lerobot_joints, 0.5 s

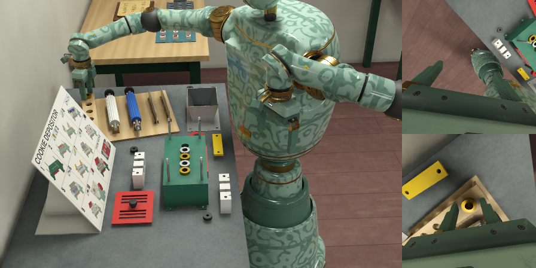R joints 79 68 -85 54 -115 90 5, 470 -616 66, 1 1 -100, -72 -69 -1, 48. L joints 170 76 -134 130 163 -126 95, 312 338 332, -1 0 -100, 0 -100 0, 110. Torso joints 326. Base. Camera 1082 1223 1125, -44 -71 -56, -84 54 -2
{"right_j1.pos": 79.1, "right_j2.pos": 67.9, "right_j3.pos": -85.1, "right_j4.pos": 54.1, "right_j5.pos": -114.7, "right_j6.pos": 90.5, "right_j7.pos": 5.1, "right_grip.pos": 44, "left_j1.pos": 169.5, "left_j2.pos": 75.9, "left_j3.pos": -134.2, "left_j4.pos": 130.2, "left_j5.pos": 163.3, "left_j6.pos": -126.4, "left_j7.pos": 95.3, "left_grip.pos": 100, "t1.pos": 326.0, "forward.pos": 0.0, "left.pos": 0.0, "turn_left.pos": 0.0}

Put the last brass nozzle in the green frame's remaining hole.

{"right_j1.pos": 78.7, "right_j2.pos": 67.7, "right_j3.pos": -85.0, "right_j4.pos": 54.1, "right_j5.pos": -114.5, "right_j6.pos": 90.1, "right_j7.pos": 4.9, "right_grip.pos": 18, "left_j1.pos": 169.5, "left_j2.pos": 75.9, "left_j3.pos": -134.2, "left_j4.pos": 130.2, "left_j5.pos": 163.3, "left_j6.pos": -126.4, "left_j7.pos": 95.3, "left_grip.pos": 100, "t1.pos": 326.1, "forward.pos": 0.0, "left.pos": 0.2, "turn_left.pos": 0.0}
